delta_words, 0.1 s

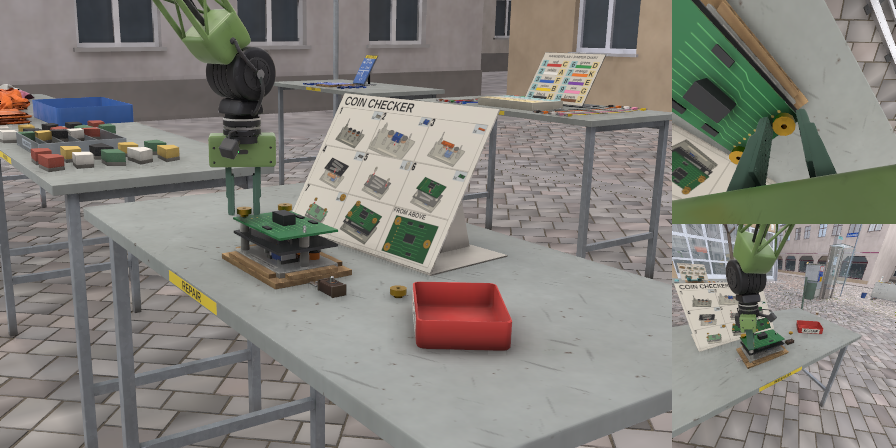R -158 312 1337, 0 100 0, -99 0 -10, 32. Base. Camera 1245, 0 24 97, 100 0 0

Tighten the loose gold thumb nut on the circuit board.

R right 0 ccw 21
